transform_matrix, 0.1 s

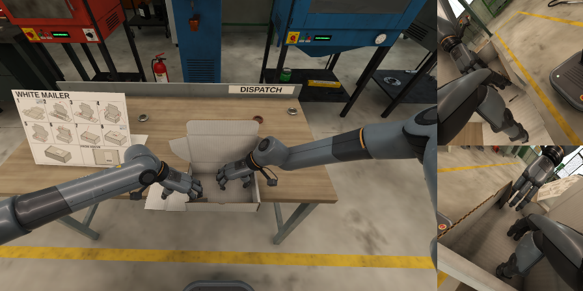R 473 -57 818, 1 0 -100, 1 100 0, 65, tips 16 4 124, 27 86 124, 6 87 124, -16 88 121. L 415 129 840, 1 9 -100, 0 100 9, 96, tips 17 13 122, 29 -104 124, 6 -107 125, -18 -107 121. Base. Head 0 50. Camera 123 0 1465, 65 0 -76, 0 -100 0
right matrix: -1.000 0.012 0.011 0.473 0.012 1.000 -0.001 -0.057 -0.011 -0.001 -1.000 0.818; gripper: 0.065; thumb: 0.016 0.004 0.124; index: 0.027 0.086 0.124; middle: 0.006 0.087 0.124; ring: -0.016 0.088 0.121
left matrix: -1.000 0.004 0.009 0.415 0.005 0.996 0.088 0.129 -0.009 0.088 -0.996 0.840; gripper: 0.096; thumb: 0.017 0.013 0.122; index: 0.029 -0.104 0.124; middle: 0.006 -0.107 0.125; ring: -0.018 -0.107 0.121
base: 0.000 0.000 0.000
head: 0.000 0.872

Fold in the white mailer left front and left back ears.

right matrix: -1.000 0.015 0.012 0.473 0.015 1.000 -0.010 -0.061 -0.012 -0.010 -1.000 0.805; thumb: 0.017 0.007 0.124; index: 0.027 0.087 0.125; middle: 0.006 0.088 0.124
left matrix: -1.000 0.005 0.007 0.419 0.005 0.996 0.087 0.171 -0.006 0.087 -0.996 0.841; index: 0.030 -0.109 0.122
